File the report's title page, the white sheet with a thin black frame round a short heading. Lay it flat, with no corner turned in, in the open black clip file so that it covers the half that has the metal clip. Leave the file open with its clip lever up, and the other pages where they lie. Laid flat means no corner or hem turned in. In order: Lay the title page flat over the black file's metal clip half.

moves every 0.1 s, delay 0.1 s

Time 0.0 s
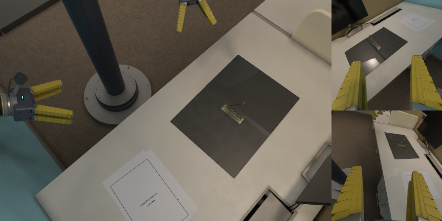C566 R421672334578553533547484413110e313682359 L531681416520556420402509482110e545661545

hold
R504500496500503501500
R510501490501507502493
R515504485502510503500
R518506481503513503488
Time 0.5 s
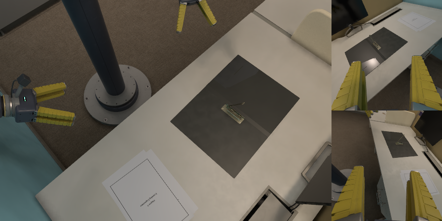C566 R424673330580554527540487409103e316683357 L532681416520557420402509482110e545661545

R521509478503516504500e520510498
R522511477502517505481e522511498
R522513478502517505500
R521515478503517504477
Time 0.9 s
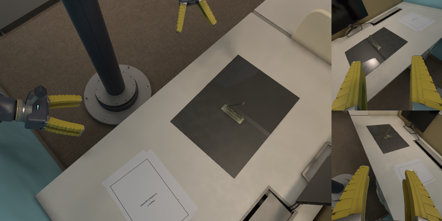C566 R434677320580559510517493402079e325687356 L531681416520557420402509481110e545661545

R521517478503517504500
R520518479502518505476
R519519479502518505500e524510501
R519520480503517505479e526511502
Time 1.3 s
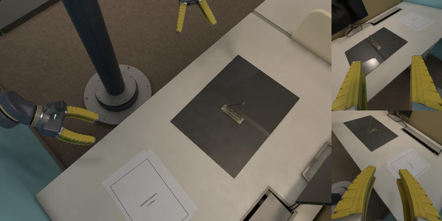C566 R443685311576564492492498400049e335691355 L532681416520557420402509481110e545661545

R519521480503517505500e522505498
R518521480502518505486e514498493
R517522481502518505500e510493489
R516523482503517505496e511491487
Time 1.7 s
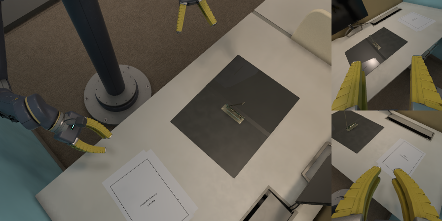C566 R451695302567570477466501406030e342691352 L531681416520557420402509481110e545661545

R515523483503516504500e510488484
R515522484502516504500e502474474
R514522485502515504500e498458463
R511522486502514504500e500451460
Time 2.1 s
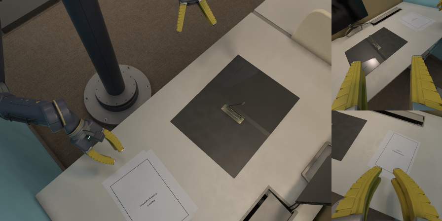C566 R458704295556575465445502417028e345680341 L532681416520557420402509481110e545661545

R509522487503514504500e508450463
R509522487503514504500e517452467
R508524486503514504500e524457472
R507523488503513504500e527468481
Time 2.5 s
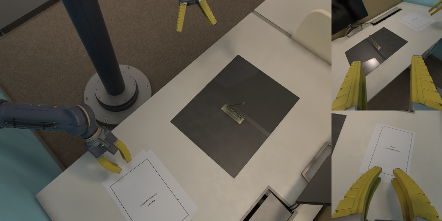C566 R462715289543580457428501430028e352660327 L532681416521557420402509481110e545661545

R506520491503512503500e526480489
R504513495502508502500e517490495
hold
R500500500
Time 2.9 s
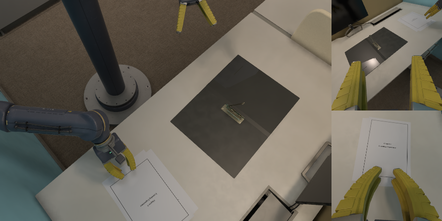C566 R464720286535582454420500440028e359654324 L531681416520557420402509482110e545661545

hold
hold
R503509497
R507520493
R508526492
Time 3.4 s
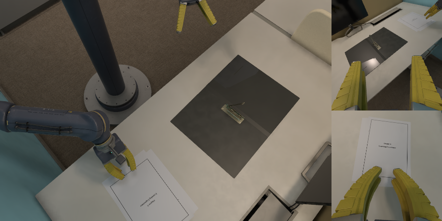C566 R465723285535582455420500439028e362657325 L532681417520557420402509482110e545661545

R506526492
R504524494
R504520497
R502516499
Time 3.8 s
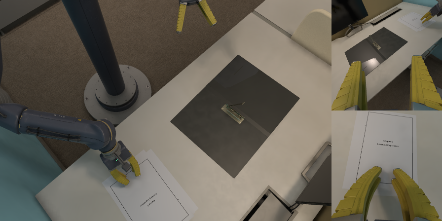C566 R468734282535582455420500440028e366662328 L531681416520557420402509482110e545661545

R500511499
R500507500500500500497
R499507500500500500496
R499507500500500500508
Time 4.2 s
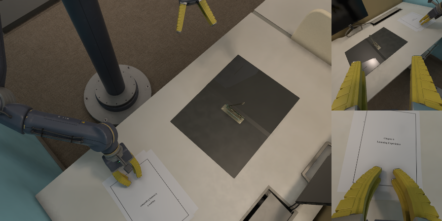C566 R468736282535582455420500439028e367663328 L531681417520556420402509482110e545661545

hold
R499507500500500500510
hold
hold
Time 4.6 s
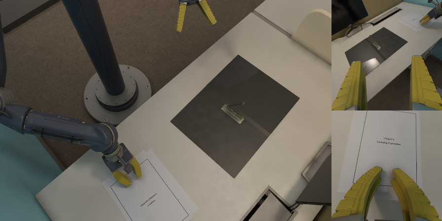C566 R468736282535582454420500439027e367663328 L531681417520556420402509482110e545661545

R499507500500500500495
R499507500500500500490
hold
hold
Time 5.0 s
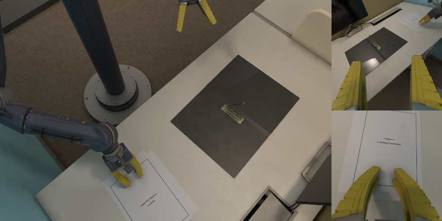C566 R468736282535582455420500439033e367663328 L531681417520556420402509482110e545661545

hold
hold
hold
hold
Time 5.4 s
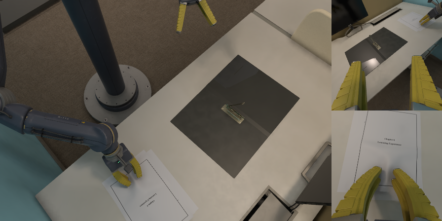C566 R468736282535582454420500439028e367663328 L531681417520556420402509482110e545661545

hold
R499504500500501500490
R499502500500501500490
R499502500500500500490
R499502501500500500490
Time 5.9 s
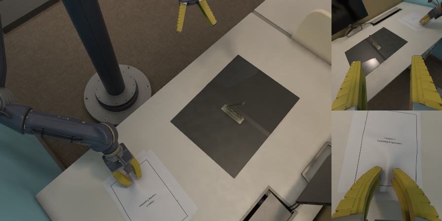C566 R468736281535582454420500440019e367663328 L531681416520556420402509482110e545661545

R500502501500500500490
R500502500500500500490
R499502500500500500490
R499502501
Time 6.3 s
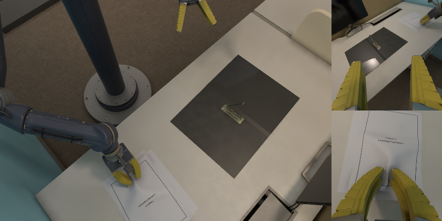C566 R468736281535582454420500440011e367663328 L531681416520556420402509482110e545661545

R499501501500500501494
R500500500500500501494
R500494499500500500500
R500487500499500499500
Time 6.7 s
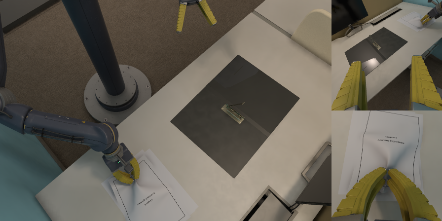C566 R468735281534582454420500440002e367663328 L532681416520557420402509482110e545661545

R500478499498500498500e494486493
R502470498498500498500e494479489
R502462496498500498500e494475488
R504458496497500498500e495474488
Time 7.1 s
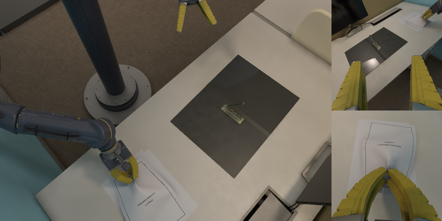C566 R469723281537579451420500440002e364655324 L532681416520556420402509482110e545661545

R505452493496500497500e496473489
R507449492496500497500
R508448489496500497500
R509449487496500497500
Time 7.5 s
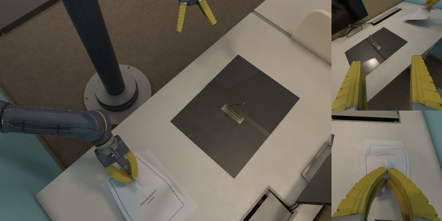C566 R471701277540574446420500440002e363644320 L532681416520557420402509482110e545661545

R511451486496500497500
R511455486497500497500
R511460486497500498500
R509468488497500498500
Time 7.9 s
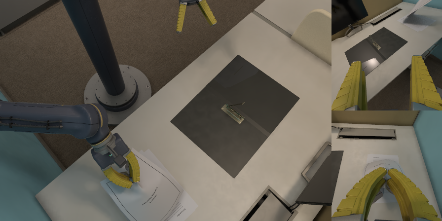C566 R476681271543570443420500440002e365636317 L531681416520557420402509482110e545661545

R506482493
R501495498
hold
R500500500
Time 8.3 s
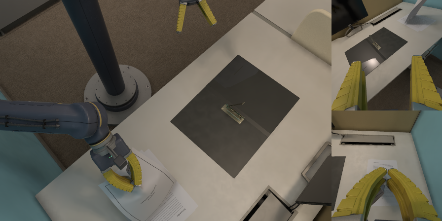C566 R477676269544568442420500440002e366634317 L531681416520556420402509482110e545661545

hold
R506498503e505495499
R516494508500499500500
R526491513500498500500
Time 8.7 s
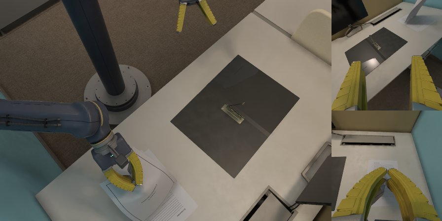C566 R480675271544568442420500439002e369632317 L532681416520557420402509482110e545661545

R533491516500498500500
R539491518
R545491521500498500500e542484504
R548492522500497500500e545476505
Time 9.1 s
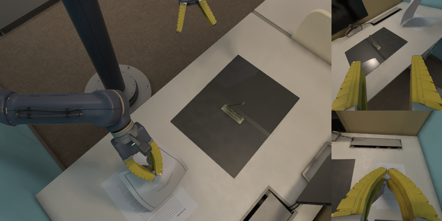C566 R498671279546568443422500437002e384629318 L532681416520557420402509481110e545661545

R548493522e546477508
R548496523500498500500e547479511
R548496522500497500500e546485514
R548498522500497500500e546488518
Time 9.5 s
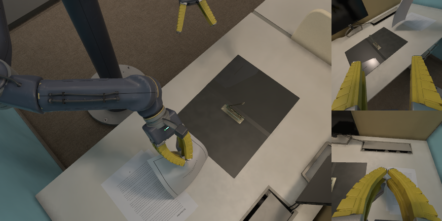C566 R519669288548568445425500434002e404620322 L531681416521557420402509481110e545661545

R548500523500498500500e547490521
R547501524500498500500e545497524
R546504525500497500500e544498526
R544508525e542498528
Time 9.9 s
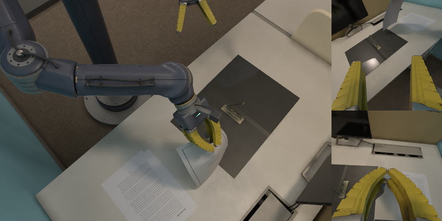C566 R540670298550569447427500432002e425618333 L531681416521557420402509481110e545661545

R540509525500498499500e538503529
R534514525500498500500
R526520524500498500500
R516525524e516509516
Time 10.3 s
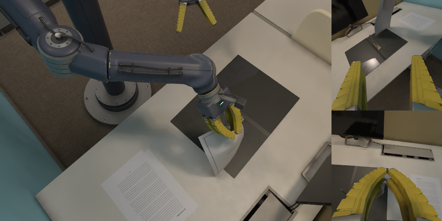C566 R555676309551569448429500430002e440621345 L532681416520557420402509481110e545661545

R501529520500499500500e504507505
R491531517
R486532515501499501500
R484531516503499502500
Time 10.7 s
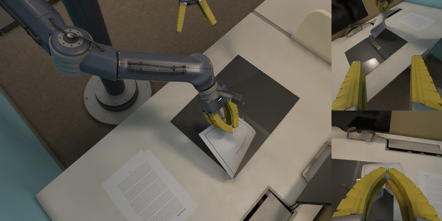C566 R553689317551569449430500429002e440625345 L532681416520556420402509482110e545661545

R483530515504500503500
R483530516503500504500
R484530516503500504500
R483531516504500504500
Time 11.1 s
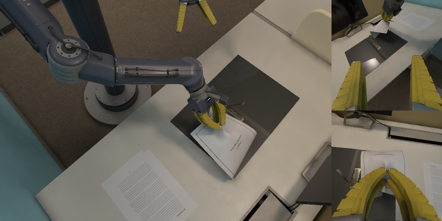C566 R546702324548574453430500429002e436631344 L532681417520556420402509482110e545661545

R483530516505500504500
R483530517504500504500
R484530517504500504500
R484530516503500504500
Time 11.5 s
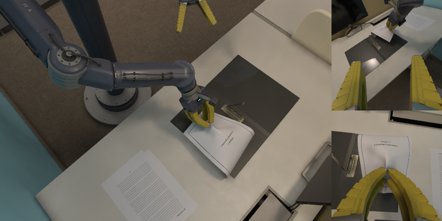C566 R539716332544579458430500429002e433638343 L532681416520556420402509482110e545661545

R484530515502500503500e497511501
R485530514502500502500e500505502
R487529512e500507503
R489526511e498511503
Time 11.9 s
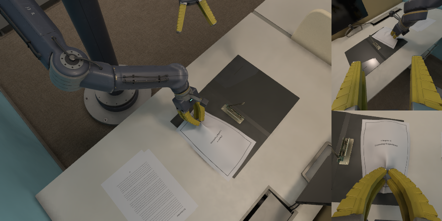C566 R532729338541582460430500429002e433642344 L532681416520557420402509482110e545661545

R491521509
R495514505500500500520
R498507502
R500501500500500500538
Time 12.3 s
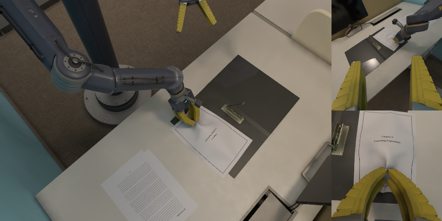C566 R530735340541582459430500429003e432646345 L531681416520556420402509482110e545661545

R500499500
R500498500
R500497500
R500494500
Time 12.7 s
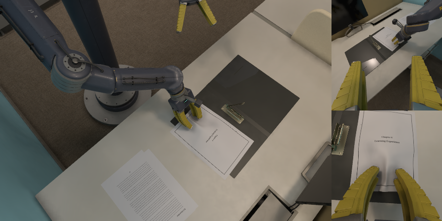C566 R530735340541582460430500429041e432645345 L531681416520556420402509482110e545661545

R500491500
R500488500
R500485500
R500487500
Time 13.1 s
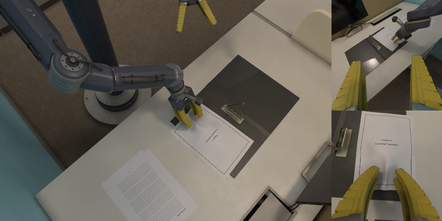C566 R530730341541582460430500429041e432642343 L532681416520556420402509482110e545661545

R500493499
hold
hold
hold
R491503498500499500500
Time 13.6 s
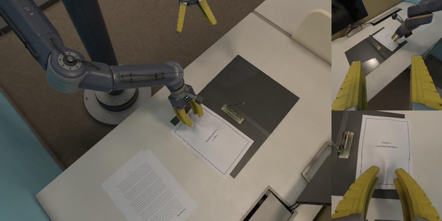C566 R529728340541582460430500429041e431640342 L532681416520557420402509482110e545661545

R482506495500497500500
R483513495500497500500
R490518497501497500500
R496517499
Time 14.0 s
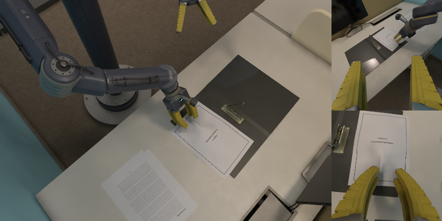C566 R524732339542582461432500426041e426643339 L532681416520556420402509482110e545661545

R498513499500499500500
R503507504
R506502507
R508502509500501500500e511499508
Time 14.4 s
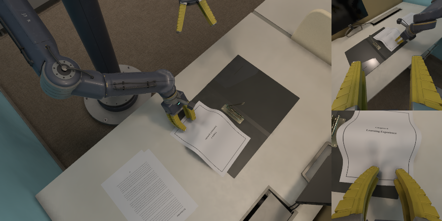C566 R524736339543582462434500425041e426646341 L531681416520556420402509482110e545661545

R508502510500502500500
R508501511
R508501509500502500500
R508502509
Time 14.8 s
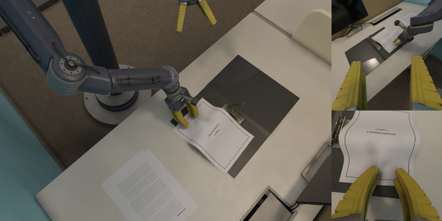C566 R527736343542582461432500426041e431646344 L531681416520557420402509482110e545661545

R508502510500501500500
R508501510500502500500
R508501509
R505501506
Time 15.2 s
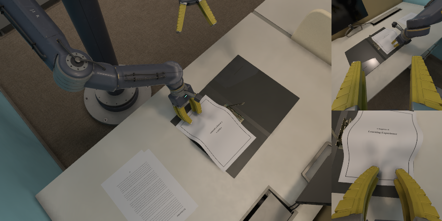C566 R531736348541582460430500428041e435647348 L532681416520557420402509482110e545661545

R501500502
hold
hold
hold
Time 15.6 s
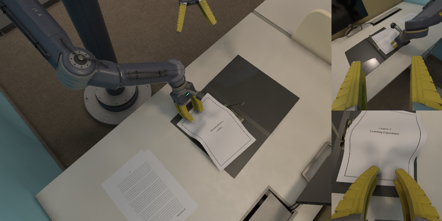C566 R532736348541582460430500428041e435647348 L532681416520556420402509482110e545661545

R500491500
R499481501
R497472502
R495467504500500500503
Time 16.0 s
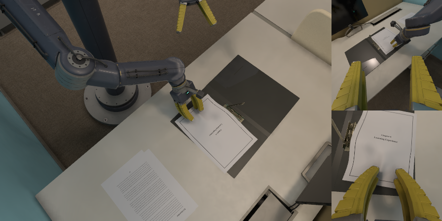C566 R531731349541582460430500428041e434641345 L531681416520556420402509482110e545661545

R492463508
R488460512500500501504e498466488
R484460515e497464489
R482463517e496467490
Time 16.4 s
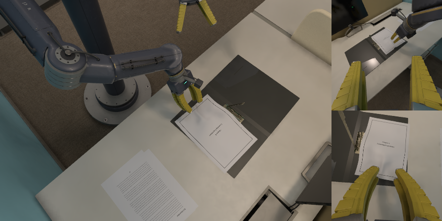C566 R527714353542582460430500428044e432628340 L532681416520556420402509482110e545661545

R481467519
R481471519
R482477517
R485483513
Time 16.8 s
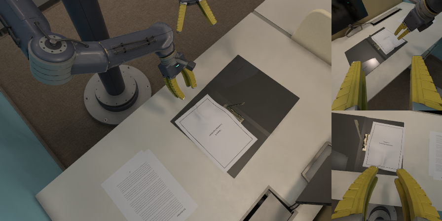C566 R518700361542582460431500428046e431617337 L532681416520556420402509482110e545661545

R492491508
hold
hold
hold
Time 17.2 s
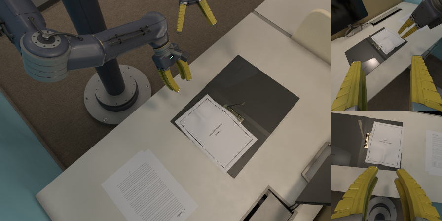C566 R515697364541582460430500428046e430615336 L532681416520557420402509482110e545661545

R509502494500499499500
R519504488
R526507484499498499500
R529509483499497498500
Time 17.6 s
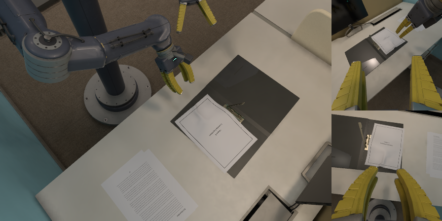C566 R521698360542581460431500427046e432618338 L532681416520557420402509482110e545661545

R532513479499496498500e508515508
R535516476498496498500
R537519477498496498500
R536522477498496497500
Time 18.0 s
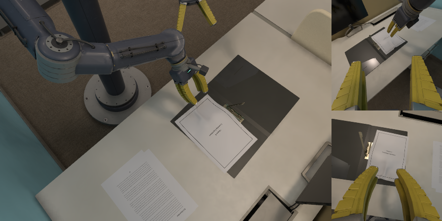C566 R536704351546580461435500424046e436626342 L532681416520557420402509481110e545661545

R535526478498496497500
R533529479498496497500
R529531481498496497500
R525532484498496497500
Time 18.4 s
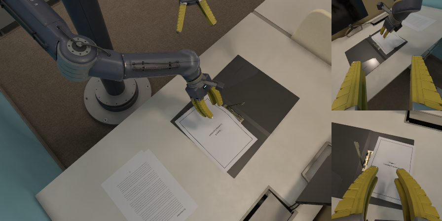C566 R551716342550578462440500420046e443639352 L532681416520557420402509481110e545661545

R520532488498496498500
R515530491499497498500
R510526494499497498500
R506523496499498498500
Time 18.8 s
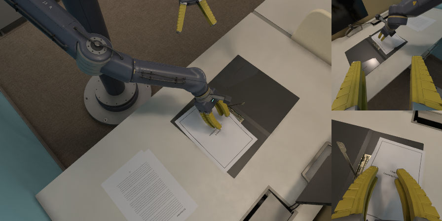C566 R559729336554576464444500417046e448651365 L531681416520557420402509481110e545661545

R503518498499499498500
R501513499499499499500
R500507499499497500500
R499502498499496500497
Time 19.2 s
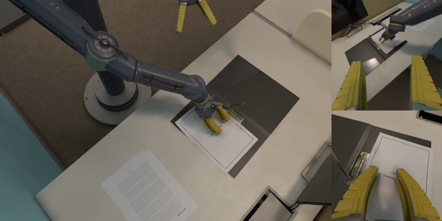C566 R560736336556575464446500416046e449655370 L531681416520556420402509482110e545661545

R498502496500496500496
R498502496500496500508
hold
R498502499500500500490
